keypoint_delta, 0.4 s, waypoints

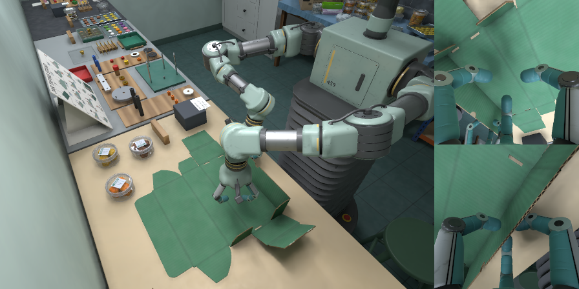R 83 750 667, -20 97 -13, 82 24 52, 20, tips 0 -18 133, 15 9 133, -17 10 133. L 40 685 450, 0 100 0, -85 0 -53, 46, tips 0 31 133, 27 -15 133, -27 -16 133. Base. Camera 805, -1 72 70, 100 2 0

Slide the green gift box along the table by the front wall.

R500500500511503507489497493t500506500i493496499m507496500 L500500500496500498504500503t500501500i500501500m500501500
